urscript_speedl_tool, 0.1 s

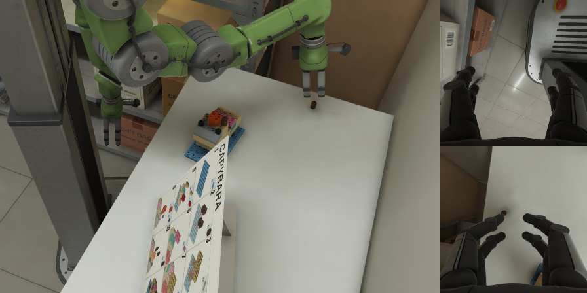R 307 906 917, 23 97 -4, -12 -1 -99, 31, tips 18 -23 147, 18 24 147, -18 23 147, -18 -23 146. L -288 1291 1084, -9 99 12, 8 13 -99, 126, tips 18 74 147, 18 -74 147, -18 -74 147, -18 74 147. Base. Camera 1815, 5 79 61, 100 -6 0

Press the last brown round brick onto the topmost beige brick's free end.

speedl(in_tool([0.070, -0.079, 0.105, 0.01, 0.02, -0.07]), a=5) # right
rq_move(191) # right
set_thumb([0.000, 0.000, 0.000]) # right
set_index([0.000, 0.000, 0.000]) # right
set_middle([0.000, 0.000, 0.000]) # right
set_ring([0.000, 0.000, 0.000]) # right
speedl(in_tool([0.000, 0.000, 0.000, 0.00, 0.00, 0.00]), a=5) # left
rq_move(0) # left
set_thumb([0.000, 0.000, 0.000]) # left
set_index([0.000, 0.000, 0.000]) # left
set_middle([0.000, 0.000, 0.000]) # left
set_ring([0.000, 0.000, 0.000]) # left
set_base([0.000, 0.000, 0.00])
